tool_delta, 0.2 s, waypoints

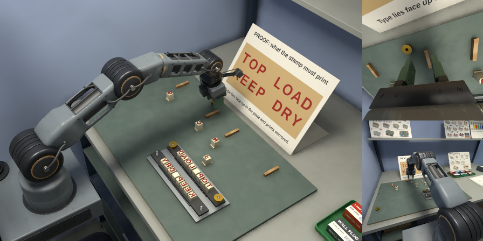R 121 991 1164, 17 97 16, 45 7 -89, 39. Base. Camera 1070, 0 69 73, 100 0 0

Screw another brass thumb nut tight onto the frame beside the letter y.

R519464514501504474500 B500500500
